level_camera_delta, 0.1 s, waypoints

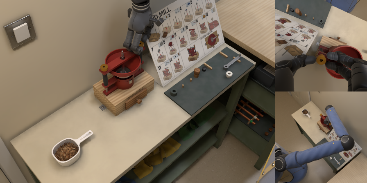R 13 879 941, 0 100 0, -50 0 -87, 28, tips 0 -26 159, 15 25 160, -15 24 160. Base. Camera 1095, 0 78 63, 100 0 0

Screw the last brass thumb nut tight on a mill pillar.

R501500500500501500492t500505500i500495500m500495500 B500500500
